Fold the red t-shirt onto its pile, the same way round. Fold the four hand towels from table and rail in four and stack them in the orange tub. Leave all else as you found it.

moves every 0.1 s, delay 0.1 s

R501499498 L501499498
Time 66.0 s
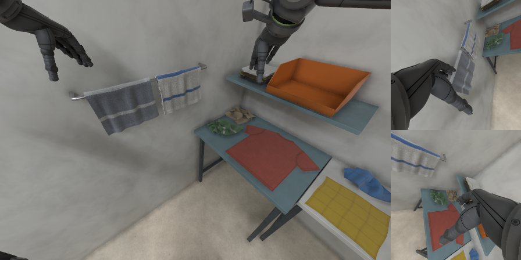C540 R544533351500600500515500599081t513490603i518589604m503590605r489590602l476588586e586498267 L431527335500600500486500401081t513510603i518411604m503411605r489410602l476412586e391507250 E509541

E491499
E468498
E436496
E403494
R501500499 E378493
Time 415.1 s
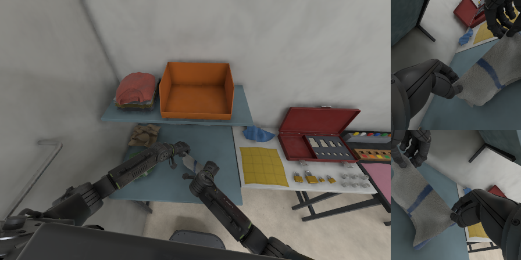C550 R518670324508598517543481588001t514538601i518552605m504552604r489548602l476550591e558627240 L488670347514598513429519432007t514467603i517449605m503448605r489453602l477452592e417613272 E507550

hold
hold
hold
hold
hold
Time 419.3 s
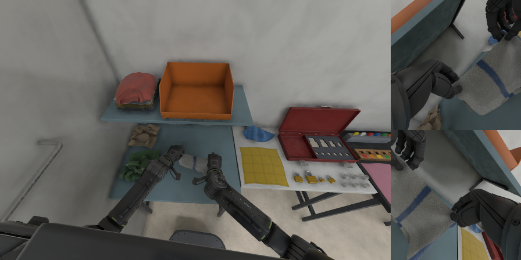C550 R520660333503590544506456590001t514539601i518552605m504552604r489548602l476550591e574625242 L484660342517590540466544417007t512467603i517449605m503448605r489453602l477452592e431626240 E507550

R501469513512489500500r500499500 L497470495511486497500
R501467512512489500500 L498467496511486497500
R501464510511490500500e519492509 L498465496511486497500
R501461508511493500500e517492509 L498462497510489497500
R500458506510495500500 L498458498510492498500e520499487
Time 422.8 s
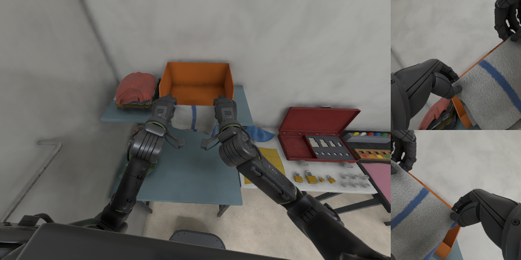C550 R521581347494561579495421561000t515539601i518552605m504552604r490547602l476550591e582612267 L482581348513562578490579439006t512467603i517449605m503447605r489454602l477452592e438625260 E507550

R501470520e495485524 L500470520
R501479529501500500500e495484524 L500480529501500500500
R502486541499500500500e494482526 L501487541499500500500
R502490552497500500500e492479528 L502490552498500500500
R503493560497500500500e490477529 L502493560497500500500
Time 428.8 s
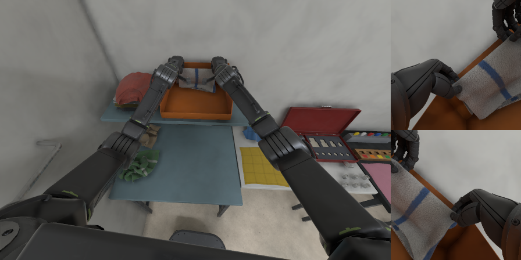C550 R523586413494575566494434575001t514539601i518552605m504552604r490547602l476550591e559580299 L485586415510575565488566426007t512468603i517449605m503448605r489454602l477452592e446593305 E507550

R500502491498500500500 L499502491
R500502490498500500500 L499502491498500500500
R501502491 L500501491
R500501491498500500500 L500501491498500500500
R501502491m500497499 L500501491m501505499
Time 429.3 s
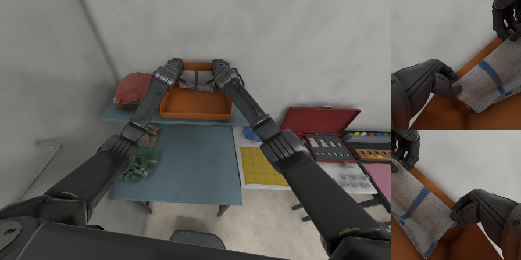C550 R523588410495577564494436577001t514539601i518552605m504552604r490547602l476550591e562583298 L485588411510577563488564424007t512468603i517449605m503448605r489454602l477452592e444595303 E507550

R501501491498500500500 L500501491498500501500
R501502491 L500502491
R500502491 L500502491498500501500m500505498
R500502491498500500500 L500502491
R500501491 L500501492498500500500
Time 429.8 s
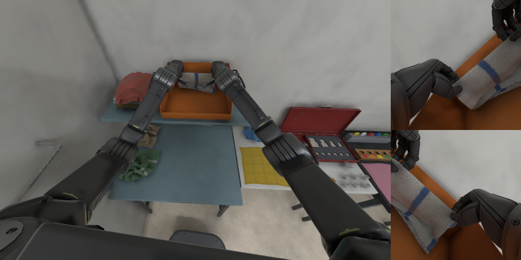C550 R523589407495578562494438578001t514539601i518552605m503552604r490547602l476550591e563585297 L485589408510578561487562423006t512468603i517449605m503449605r489454602l477452592e443597302 E507550

R500501491498500500500 L500501492
R500502491 L499502492498500500500
R501503492498500500500 L499503492
R500503492 L500503492498500500500
R500503492498500500500 L500503492498500500500
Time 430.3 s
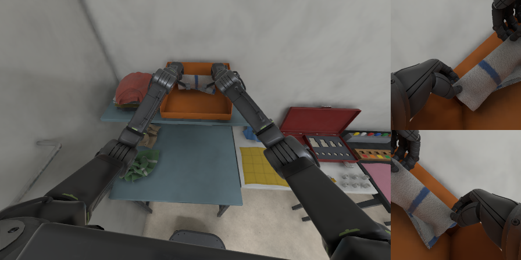C550 R523590404495580560494440579001t514539601i518552605m503552604r489547602l476550591e565586296 L485590406510580560487560421006t512468603i517450605m503449605r489454602l477452592e442598301 E507550

R500503492498500499500 L500503492498500500500
R500503492498500499500 L500503492498500501500
R501503492498500500500e504499500 L500503492
R501503492498500500500 L500503492498500500500
R501504492498500500500 L500504492498500500500
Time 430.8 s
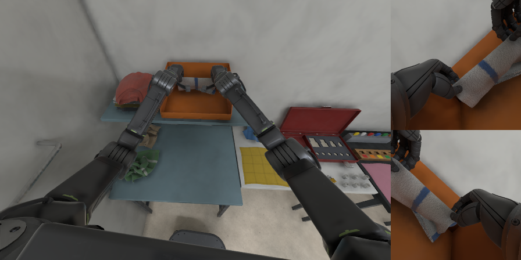C550 R523592402495581558494442581001t514539601i518552605m503552604r490547602l476550591e566587295 L485592403509581557487558420006t512468603i517450605m503449605r489454602l477452592e441599300 E507550

R500504493498500500500 L500504492498500500500
R500504493498500500500 L500504493498500500500
R500504493498500500500 L500504493498500500500
R500504493498500500500 L500504493498500501500
R500504493498500500500 L500504493498500501500
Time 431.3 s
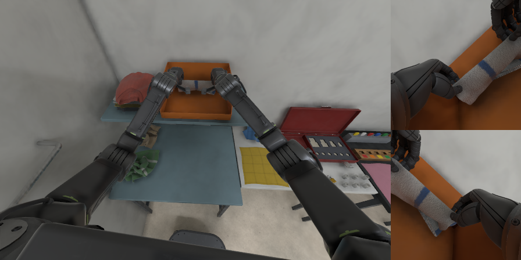C550 R523594399495583556494444583001t514539601i518552605m503552604r490547602l476550591e567589294 L485594401509583555487556418006t512468603i517450605m503449605r489454602l477452592e441601299 E507550

R500504493 L500504493
R501504492498500500500 L500504493498500500500
R501504492 L500504493498500500500
R501505493498500499500 L500504493498500500500
R500505493498500499500 L500504493498500500500
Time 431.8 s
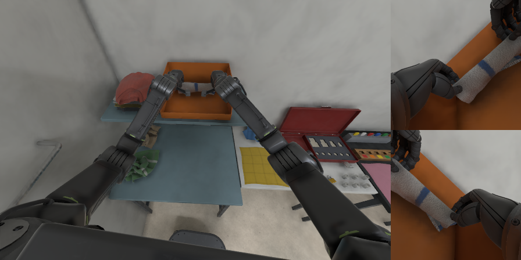C550 R523596397496584554494446584001t514539601i518552605m503552604r490547602l476550591e568590293 L485596399509584553487554417006t512468603i517450605m503449605r489454602l477452592e440602298 E507550

R500505493498500500500 L499504493
R500504493498500500500 L499504493498500500500
R500504493498500500500 L499505493498500501500
R500504493498500500500 L500505493498500501500
R500504493 L500504493
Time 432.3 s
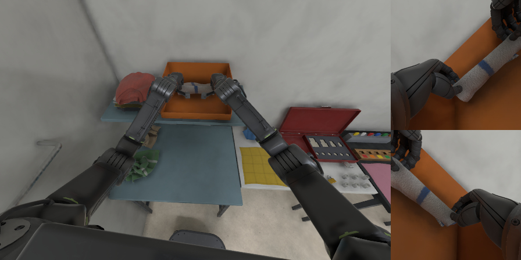C550 R523598395496586551493449586001t514539601i518552605m503552604r489547602l476550591e569591292 L485598396508586551486551415006t512468603i517450605m503449605r489454602l477452592e440603296 E507550

R500504493498500500500 L500504493498500500500
R500505493 L500504494498500500500e497499500
R501505494498500500500 L500505494498500500500
R501505494 L500505494
R500505494498500500500 L500505493498500500500
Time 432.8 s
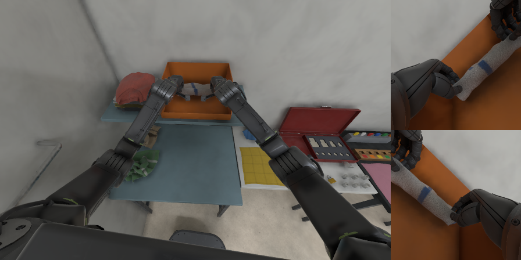C550 R522600393496587549493451587001t514539601i518552605m503552604r490547602l476550591e569592291 L485600395508587549486549414006t512468603i517450604m503449605r489454602l477452592e439603296 E507550

R500505493 L500505493
R500504493498500500500 L500504493498500501500
R501504493 L500504493498500501500
R501505493498500499500 L500504494
R501505494 L500505494498500500500
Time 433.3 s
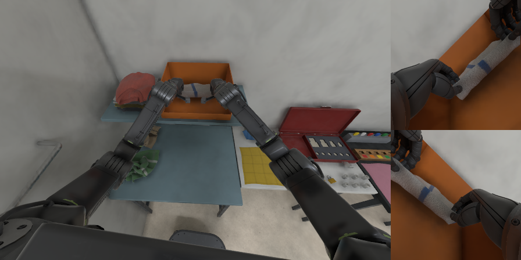C550 R522602390496588547493453588001t514539601i518552605m503552604r490547602l476550591e570594290 L485603392507588546486547413006t512468603i517450604m503449605r489454602l477452592e438605294 E507550

R500505494498500500500 L500505494498500500500
R500505494498500500500 L500505493498500500500
R500505493498500500500 L500505493
R500505493 L500505493498500500500
R500505493498500500500 L500505494
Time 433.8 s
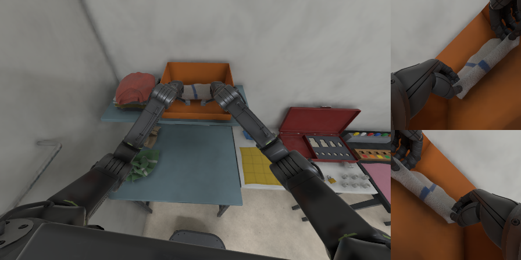C550 R522605388496589545493455589001t514539602i518552605m503552604r490547602l476550591e571595289 L484605390507589544486545412006t512468603i517450604m503449605r489454602l477452592e437606293 E507550

R500505493 L499505494498500500500
R500505494498500500500l501499500 L499504494
R500505494 L499504493498500501500
R500505493498500500500 L500504493
R500505493 L500505493
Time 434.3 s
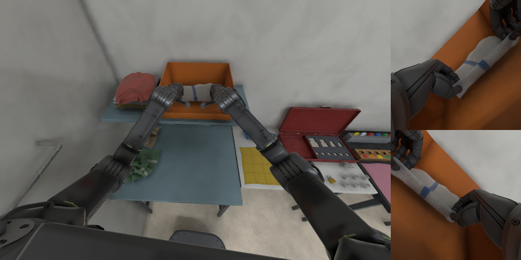C550 R522607386497590543493457590001t514539602i518552605m503552604r490547602l477549591e571596288 L484607388507590542485543411006t512468603i517450604m503449605r489454602l477452592e437607292 E507550

R500505493498500500500 L500505494499500500500
R501504494 L500505494498500500500i500508498
R501503495t500508496 L500503495
Ll500501500
Lt502486495i500509497m500505498r500501500
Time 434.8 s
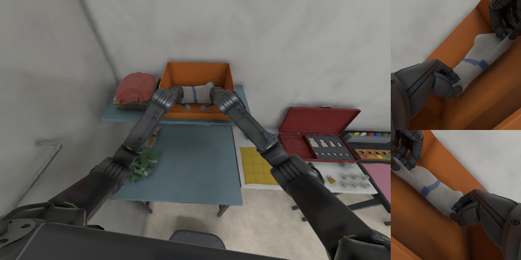C550 R522609385497591541493459591001t514538601i518551605m503552604r489547602l477549591e571597287 L484609386507591540485541410006t512468603i518450605m503449605r489454602l476452592e436608291 E507550

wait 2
R500499500t500507497l500501500 L500500500t502488495i499508497
R500499501t499500500i500496499m500499500r500503500l499503501 L501500502t501495498i499504499m500502500r500497500l500497500
R500499503t499490502i500501500m500501500r500506500l500506500 L501499503t500504500i499498500m500499500r500493500l500494500
R500499503t498487503i500503501m500502501r500507500l500506500 L501499504t500507501i500497500m500498500r500492500l500493500
R500498503t498483503i500506501m500505501r500507500l500507500 L501498503t500510501i500493500m500495500r500491500l500493500
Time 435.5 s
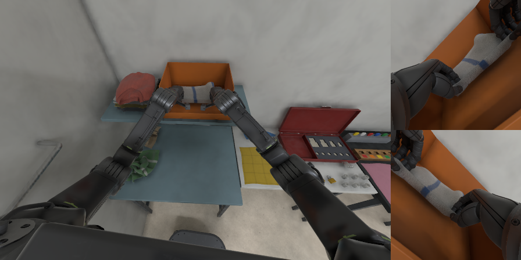C550 R522609385497591541493459591003t514536602i518551605m503552605r489550602l477551592e571597288 L484609387507591540485541410007t513469604i517450605m503448605r489452602l476451592e437607292 E507550

R500498502t499491502i500503501m500503501r500503500l500503500 L501498502t500507501i500495500m501497500r500496500
R500497501t500493500i500505499m500506500r500505500l500506500 L501498501t500509500i500493500m500494500r500494500l500493500
Rt500499500i500501500m500501500r500501500l500502500 Lt500503500i500498500m500498500r500498500l501496500
R500497498t500497500i500504500m500503500r500504500l500504500 L500497498t500503500i500497500m500496500r500496500l501495500
R500497495 L500497495m500498500
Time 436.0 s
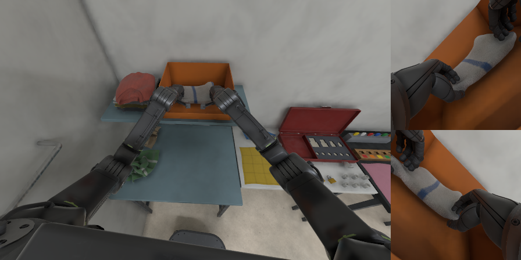C550 R522609386497591541493459591024t512521605i518557605m503558605r489557602l477560592e570596288 L485609388507591540485541410026t512480604i517442605m503442605r489442602l477441592e437607292 E507550

R501497489m500502500 L499496489l500498500
R502497484 L498497484
R502497482 L497497482
R502498483e509503495 L497498483
R501499488 L498498488
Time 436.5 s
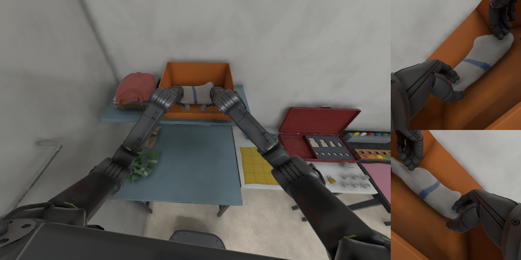C550 R522608382497591541493459591028t512519605i518560606m503560605r489560602l477561592e573598286 L484608384507591540485541410028t512481604i517441605m503440605r489440602l477438592e435608290 E507550

R500499493
hold
hold
hold
hold
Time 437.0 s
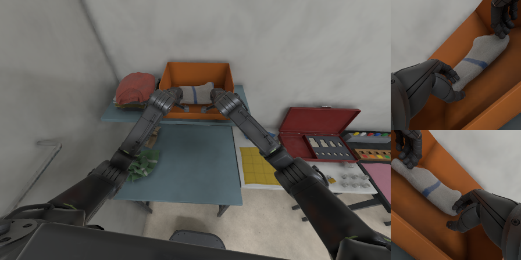C550 R522608380497591541493459591028t512519605i518560606m503560605r489560602l477561592e574598286 L483608382507591540485541410028t512481604i517441605m503440605r489440602l477438592e435609289 E507550

hold
hold
R501499498 L501499498
hold
hold
R500499498
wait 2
R500493496501500500500 L500493496502500500500
R500487493503500500500 L500486493504500500500
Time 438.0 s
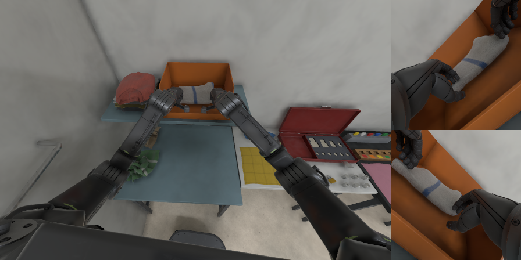C550 R522607380497591541493459591028t512519605i518560606m503560605r489560602l477561592e574598286 L484607382507591540485541410028t512481604i517441605m503440605r489440602l477438592e435609289 E507550

R500477489506500500500 L499477489506500499500
R499470486508500500500 L499470485508500499500
R499465483510500500500 L499466482510500499500
R500464482512500501500 L498464480512499499500
R502464481513500501500 L497464480513499498500
